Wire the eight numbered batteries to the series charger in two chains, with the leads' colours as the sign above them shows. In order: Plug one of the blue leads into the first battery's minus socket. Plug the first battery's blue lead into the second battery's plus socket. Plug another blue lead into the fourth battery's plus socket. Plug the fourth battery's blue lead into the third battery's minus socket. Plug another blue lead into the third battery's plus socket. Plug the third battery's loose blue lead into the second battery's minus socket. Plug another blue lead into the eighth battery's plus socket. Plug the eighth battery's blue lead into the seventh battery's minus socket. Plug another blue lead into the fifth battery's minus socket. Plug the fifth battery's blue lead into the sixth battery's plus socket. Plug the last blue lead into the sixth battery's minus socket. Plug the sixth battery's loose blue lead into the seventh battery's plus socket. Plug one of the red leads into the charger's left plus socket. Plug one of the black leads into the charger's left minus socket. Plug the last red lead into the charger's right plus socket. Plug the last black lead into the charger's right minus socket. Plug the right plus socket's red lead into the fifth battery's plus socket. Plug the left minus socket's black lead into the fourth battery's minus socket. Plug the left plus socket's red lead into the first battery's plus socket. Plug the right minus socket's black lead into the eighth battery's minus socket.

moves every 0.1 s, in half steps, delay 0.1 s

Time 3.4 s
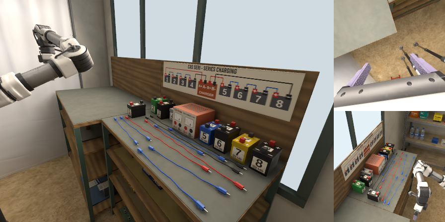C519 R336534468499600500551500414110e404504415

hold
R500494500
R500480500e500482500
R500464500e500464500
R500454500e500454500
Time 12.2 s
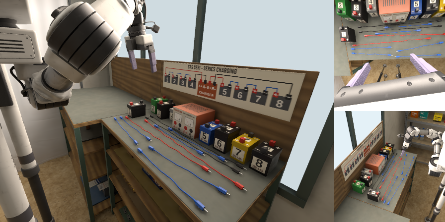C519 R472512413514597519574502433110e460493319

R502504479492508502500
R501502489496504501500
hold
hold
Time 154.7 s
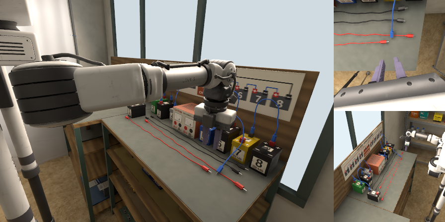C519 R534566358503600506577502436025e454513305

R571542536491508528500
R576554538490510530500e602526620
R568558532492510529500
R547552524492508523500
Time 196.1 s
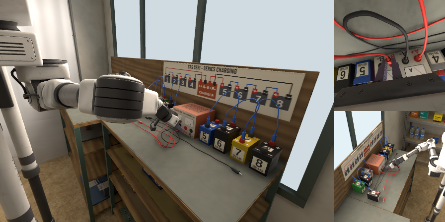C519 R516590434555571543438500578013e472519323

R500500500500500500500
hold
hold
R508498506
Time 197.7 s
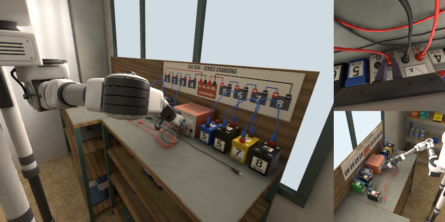C519 R521590438554571544436501577013e475519327

R518504513
R522506517
R522506517
hold
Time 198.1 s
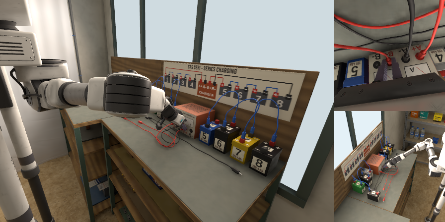C519 R522590439554572544436500577013e476519329

hold
R507502504
R499500498
R498500499
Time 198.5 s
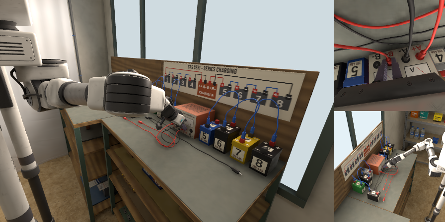C519 R522590439554572544436500577013e476518329

hold
hold
R498498499500500500512
hold
hold
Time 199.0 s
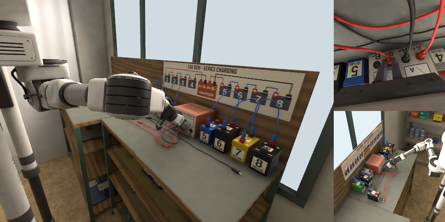C519 R522590439555571544436501577013e476519328

hold
R500500500
hold
R498498499
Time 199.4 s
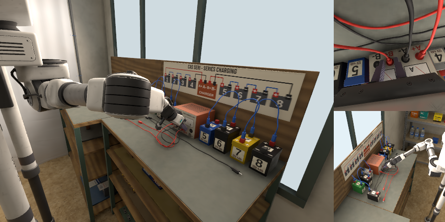C519 R522590439555571544436501577025e475519328

R492490494
R487480485500504500500
R482470474500508500500
R487466462500516500500
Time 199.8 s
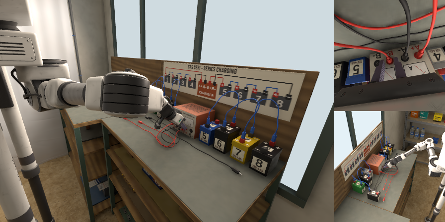C519 R520588438555571544437500578025e474518327

R497470453500524500500
R512478449500532500500
R524486445500536500500
R530492445500538500500
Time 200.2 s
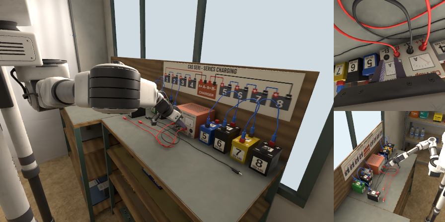C519 R519582429561571535450500587025e471514322

R532494447500536500500
R534496446500536500500
R536498446500538500500
R537500448500538500500
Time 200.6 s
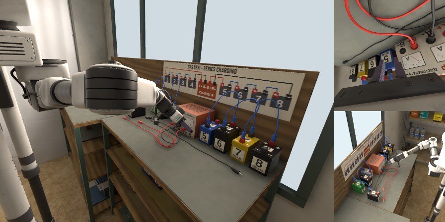C519 R526580418568571518474500597025e470514321

R537500450500536500500
R537500450498536501500e508496512
R538500451498538501500e510496514
R540502451500538500500e511502516
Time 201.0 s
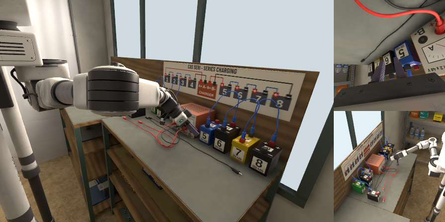C519 R534580407570571499501500600025e471515322

R540504451500536500500
R540504451500536500500
R540504453500536500500
R541506455500538500500
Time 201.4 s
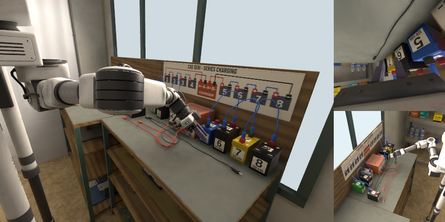C519 R542581397568571481527500596025e473516325

R541508455499538498500
R542510457498536499500
R542514457498536501500
R540518459500536500500
